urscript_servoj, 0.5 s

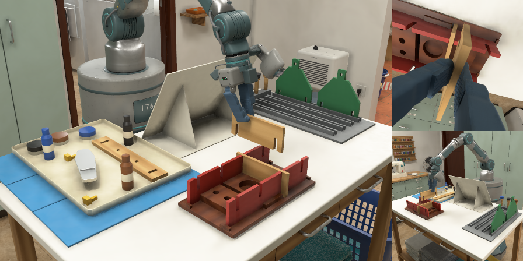R joints 12 43 80 5 41 -13, 729 -131 1041, 27 0 -96, 3 100 1, 8. Torso joints 264. Base. Camera 1408 -1034 1513, -63 66 -41, 72 69 -1
servoj([0.2041, 0.7592, 1.3977, 0.0791, 0.7169, -0.2239])
rq_move(232)
set_torso([0.264])
set_base([0.000, 0.000, 0.0000])

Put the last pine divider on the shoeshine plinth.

servoj([0.3387, 0.9173, 1.1425, 0.1143, 0.8187, -0.3727])
rq_move(255)
set_base([0.000, 0.000, 0.0001])
